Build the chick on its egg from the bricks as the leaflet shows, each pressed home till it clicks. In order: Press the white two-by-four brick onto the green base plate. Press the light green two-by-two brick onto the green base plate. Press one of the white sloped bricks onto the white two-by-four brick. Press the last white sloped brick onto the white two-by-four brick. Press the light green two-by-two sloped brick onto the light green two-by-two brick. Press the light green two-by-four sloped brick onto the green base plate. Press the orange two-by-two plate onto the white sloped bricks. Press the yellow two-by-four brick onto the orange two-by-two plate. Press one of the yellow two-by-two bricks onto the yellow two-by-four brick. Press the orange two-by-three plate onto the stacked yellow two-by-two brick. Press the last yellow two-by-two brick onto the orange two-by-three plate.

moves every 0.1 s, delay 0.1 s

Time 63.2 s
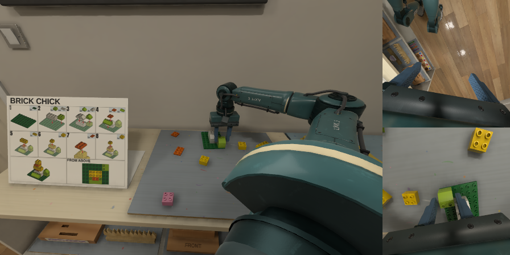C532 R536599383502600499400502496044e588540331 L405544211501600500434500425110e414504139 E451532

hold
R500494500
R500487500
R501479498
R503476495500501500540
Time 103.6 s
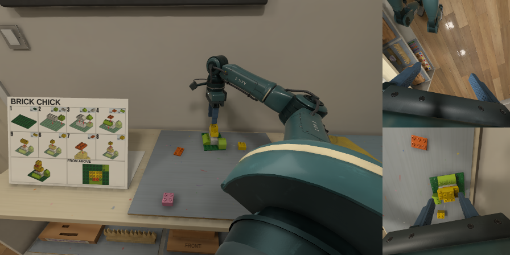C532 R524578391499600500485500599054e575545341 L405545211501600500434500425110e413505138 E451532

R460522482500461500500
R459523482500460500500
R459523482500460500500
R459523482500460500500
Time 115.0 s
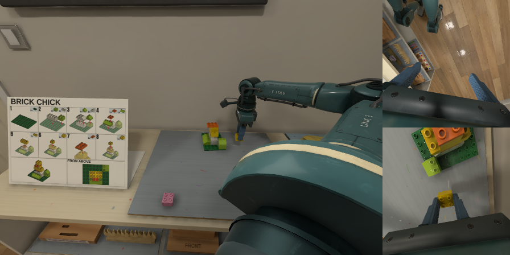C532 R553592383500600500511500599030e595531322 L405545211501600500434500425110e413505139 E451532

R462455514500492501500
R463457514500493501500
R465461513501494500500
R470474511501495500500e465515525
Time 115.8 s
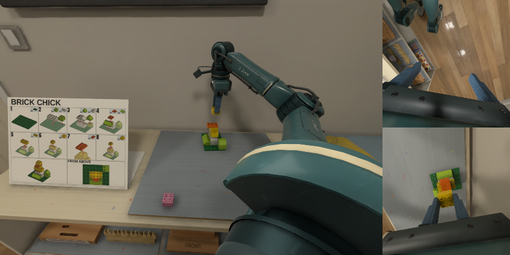C532 R528568393499600500496500600030e574544341 L405545211501600500434500425110e413505138 E451532

R500522499
R500514500
R500509500
hold
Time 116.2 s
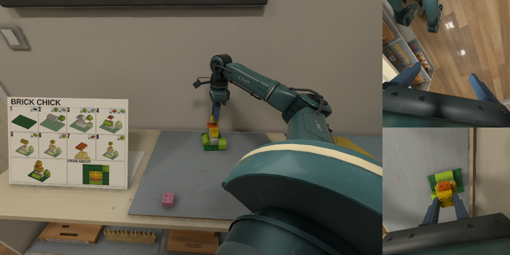C532 R528577393499600501496499600030e577544340 L405545211501600500434500425110e413505138 E451532

hold
R500500500
hold
R500501500
R499503500
R499505500
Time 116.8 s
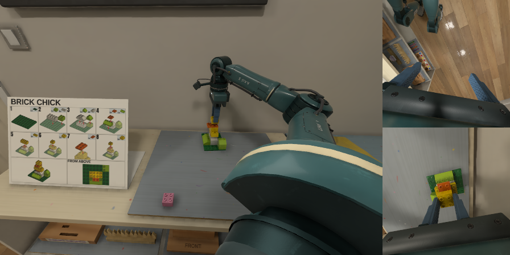C532 R528578393498600501496499600030e577544339 L405545211501600500434500425110e413505138 E451532

R499505500500499500500
R500503500
R501502500
R501503500
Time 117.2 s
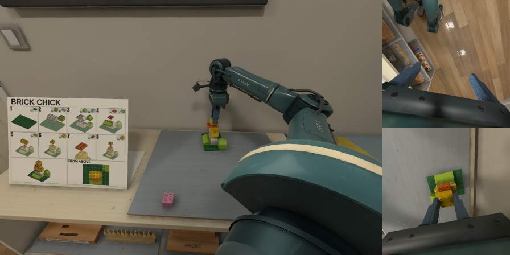C532 R528580393499600501495499600030e578544339 L405545211501600500434500425110e413505138 E451532

R500504500
R500504500499500499500
R500506500
R500508500
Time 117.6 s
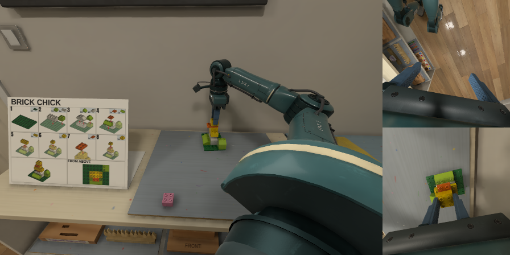C532 R528581393499600500495499600030e578544339 L405545211501600500434500425110e413505139 E451532

R500509500
R500510500
R500511500
R500513500
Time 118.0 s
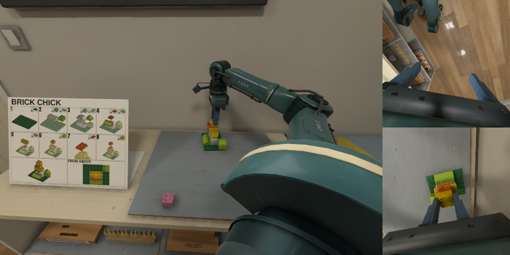C532 R528582393499600500495500600030e578544340 L405545211501600500434500425110e413505139 E451532

R500515500
R500516500
R500502501499500500500
R500501500499500499500
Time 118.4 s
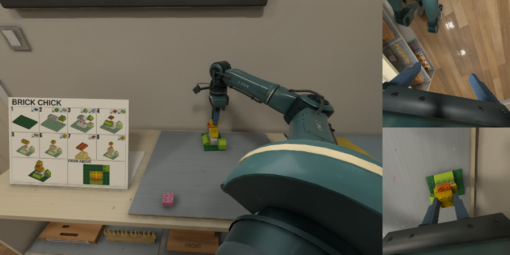C532 R528582393498600501495499600031e578544340 L405545211501600500434500425110e413505139 E451532

hold
hold
hold
hold
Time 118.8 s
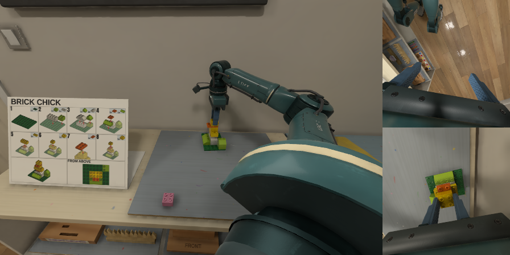C532 R528582393499600501495499600030e578544339 L405545211501600500434500425110e413505139 E451532

R500501499499500499515
hold
R500500500
hold
hold
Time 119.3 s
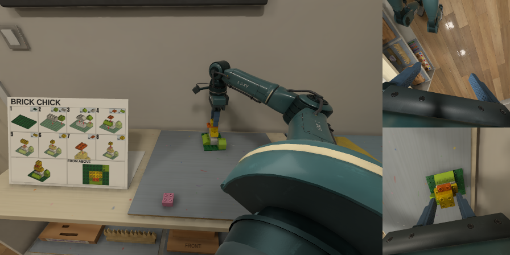C532 R528582392500600500496500600045e577544339 L405545211501600500434500425110e413505138 E451532

hold
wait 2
R500495500
R500487500500500500540
R500476497500500500540
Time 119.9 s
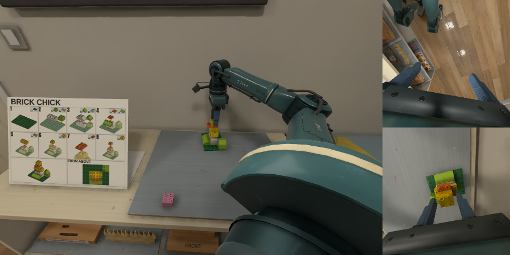C532 R528580392500600500496500600045e577544339 L405545211501600500434500425110e413505138 E451532

R500469494500500500540
R501472490500500500540
R502481486500500500540
R502486485500500500538
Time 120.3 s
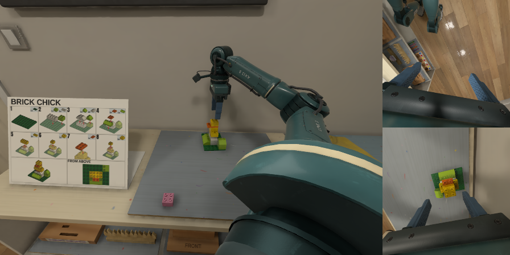C532 R528569389500600500495500600077e576543340 L405545211501600500434500425110e413505138 E451532

R501487485
R500487485e505494496
R501489485e506494496
R502492486e506496496
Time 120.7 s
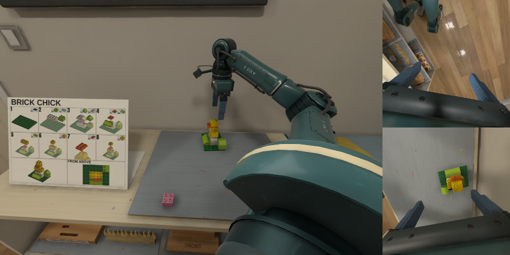C532 R528564383499600500496500600110e579542339 L405546211501600500434500425110e413505138 E451532

R501496490500500500500e504499497
R501498495e502500499
Re500500500
Re499500500
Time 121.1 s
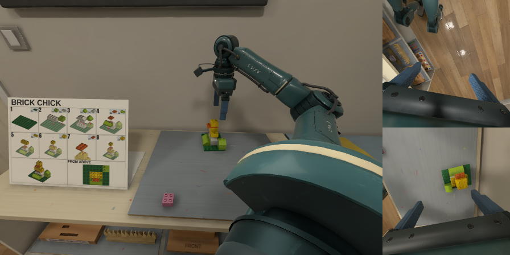C532 R529562379500600500496499600110e581541337 L405545211501600500434500425110e413505138 E451532

Re499498501
Re500499500
Re500499500
Re500500500
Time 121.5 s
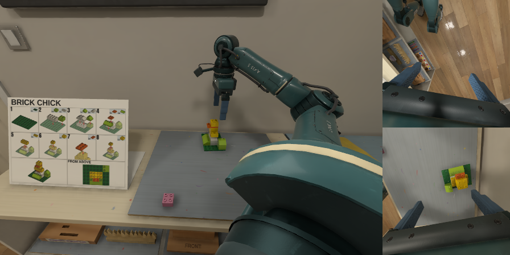C532 R529562379499600500496500600110e581541337 L405545211501600500434500425110e413505138 E451532

Re499500501
Re499500501
hold
hold
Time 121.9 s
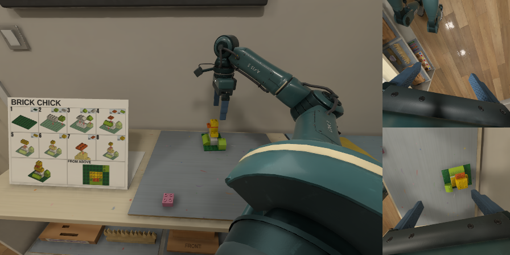C532 R529562379500600500496500600110e581541337 L405545211501600500434500425110e413505138 E451532

hold
hold
hold
hold
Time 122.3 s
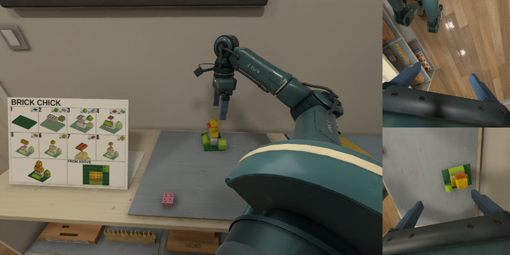C532 R529562379500600500496500600110e581541337 L405545211501600500434500425110e413505138 E451532

done
